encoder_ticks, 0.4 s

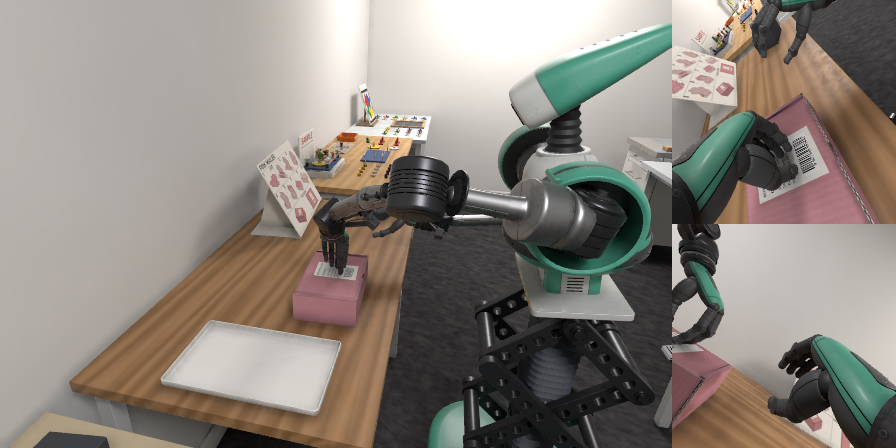R joints -23 38 -1 128 103 10 -72, 477 -218 912, 82 20 -54, 52 12 84, 42, tips 15 18 125, 21 75 125, 4 75 125, -12 76 122, -28 77 110. L joints 113 20 -128 82 -34 34 126, 525 -17 874, -2 1 -100, -14 99 1, 16, tips 16 -30 125, 21 -62 125, 4 -61 126, -12 -62 121, -28 -65 109. Torso joints 242. Base. Camera 294 954 1437, 23 -89 -40, -97 -25 1
1791,2481,2036,3509,3223,2163,1234,42,15,18,125,21,75,125,4,75,125,-12,76,122,-28,77,110,3333,2274,591,2979,1657,2435,3477,16,16,-30,125,21,-62,125,4,-61,126,-12,-62,121,-28,-65,109,242,0,0,2048

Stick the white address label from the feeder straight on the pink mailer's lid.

1795,2483,2033,3504,3227,2164,1232,41,15,18,125,21,75,125,4,75,125,-12,76,122,-28,78,110,3331,2281,572,3023,1648,2396,3489,16,16,-31,124,21,-63,125,5,-63,127,-12,-63,121,-28,-64,109,242,0,0,2048
